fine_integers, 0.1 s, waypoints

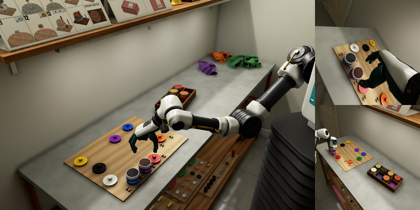R 661 -170 127, 0 -1 -100, 95 -30 0, 65, tips 15 7 124, 24 87 125, 7 87 125, -10 40 66, -22 39 60. Base. Camera 770 630 792, -17 -85 -50, -98 21 -1
66134,-16979,12685,25308,18492,-103,6509,1493,673,12449,2380,8686,12547,676,8678,12514,-989,4044,6609,-2153,3870,5992,0,0,0

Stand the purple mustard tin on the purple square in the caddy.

66285,-17236,12569,25351,18565,-29,6482,1499,515,12454,2377,8733,12541,671,8761,12512,-992,4049,6613,-2130,3864,5995,2,31,7
